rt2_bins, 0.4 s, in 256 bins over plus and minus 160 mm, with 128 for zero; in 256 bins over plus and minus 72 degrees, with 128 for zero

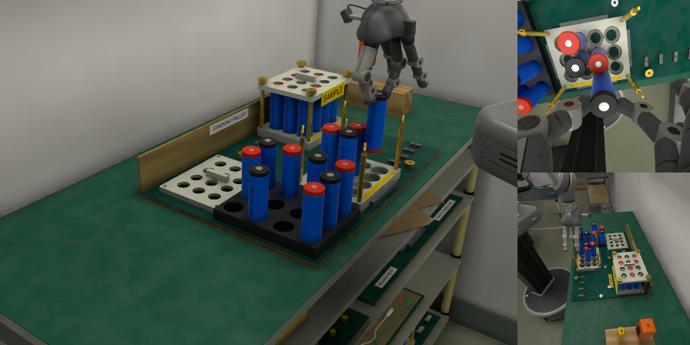R 480 58 227, 1 -4 -100, 22 -98 4, 30, tips 0 -27 175, 30 94 177, 0 26 178, -30 108 170. Base. Camera -393 843 623, 77 -45 -45, -50 -87 2

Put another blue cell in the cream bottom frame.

0 127 127 83 128 128 128 230 128 128 128 128 128 128 128 128 128 128 128 128 128 128 128
